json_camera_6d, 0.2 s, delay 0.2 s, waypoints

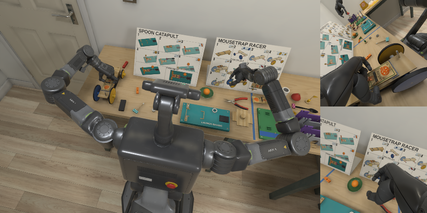R 378 -138 1083, -42 43 80, 20 -81 55, 19, tips 15 23 124, 15 71 126, 6 43 74, -10 41 66, -22 40 59. L -309 -144 1240, -2 60 80, -98 -17 10, 31, tips 16 -16 109, 16 -79 109, 6 -45 63, -10 -42 56, -22 -42 51. Base. Camera 1023, 2 -56 -83
{"right": {"position": [0.378, -0.138, 1.083], "rotation": [-0.885, -0.393, -0.252, 0.203, -0.810, 0.549], "gripper": 0.019, "thumb": [0.015, 0.023, 0.124], "index": [0.015, 0.071, 0.126], "middle": [0.006, 0.043, 0.074], "ring": [-0.010, 0.041, 0.066], "little": [-0.022, 0.040, 0.059]}, "left": {"position": [-0.309, -0.144, 1.240], "rotation": [-0.191, 0.784, -0.591, -0.981, -0.166, 0.096], "gripper": 0.031, "thumb": [0.016, -0.016, 0.109], "index": [0.016, -0.079, 0.109], "middle": [0.006, -0.045, 0.063], "ring": [-0.010, -0.042, 0.056], "little": [-0.022, -0.042, 0.051]}, "base": [0.000, 0.000, 0.000]}

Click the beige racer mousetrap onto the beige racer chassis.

{"right": {"position": [0.378, -0.138, 1.083], "rotation": [-0.887, -0.390, -0.247, 0.203, -0.811, 0.548], "gripper": 0.019, "thumb": [0.015, 0.023, 0.124], "index": [0.015, 0.071, 0.126], "middle": [0.006, 0.043, 0.073], "ring": [-0.010, 0.041, 0.066], "little": [-0.021, 0.040, 0.058]}, "left": {"position": [-0.309, -0.143, 1.233], "rotation": [-0.196, 0.779, -0.596, -0.981, -0.164, 0.108], "gripper": 0.026, "thumb": [0.016, -0.019, 0.107], "index": [0.017, -0.074, 0.107], "middle": [0.006, -0.044, 0.075], "ring": [-0.010, -0.041, 0.066], "little": [-0.021, -0.039, 0.060]}, "base": [0.000, 0.000, 0.000]}
